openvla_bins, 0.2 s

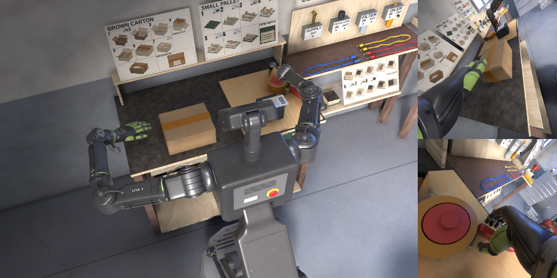R 458 -272 2054, 5 63 78, 78 -51 36, 52, tips 15 13 124, 21 80 125, 4 80 125, -12 81 121, -28 83 109. L -336 22 1713, 22 48 85, -68 70 -22, 29, tips 56 -104 74, 27 -143 97, 4 -153 102, -18 -145 97, -40 -124 85. Base. Camera 1481, -6 -63 -77

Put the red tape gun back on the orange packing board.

129 128 128 128 126 125 113 128 132 128 128 124 128 128 124 128 128 124 128 128 124 128 128 128 128 128 128 128 78 128 128 128 128 128 128 128 128 128 128 128 128 128 128 128 128 128 128
